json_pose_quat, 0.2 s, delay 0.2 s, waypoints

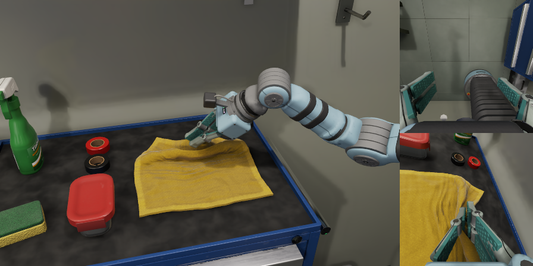R 521 -592 1027, 59 -41 -70, -20 -91 37, 2. L 552 212 951, 0 0 -100, 0 -100 0, 120. Camera 651 82 1496, -17 -82 -55, -98 21 -2
{"right": {"position": [0.521, -0.592, 1.027], "rotation": [0.213, 0.921, -0.035, 0.326], "gripper": 0.002}, "left": {"position": [0.552, 0.212, 0.951], "rotation": [0.000, -1.000, -0.001, 0.000], "gripper": 0.120}}

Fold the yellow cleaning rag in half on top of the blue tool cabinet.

{"right": {"position": [0.522, -0.541, 1.036], "rotation": [0.238, 0.923, -0.005, 0.302], "gripper": 0.005}}
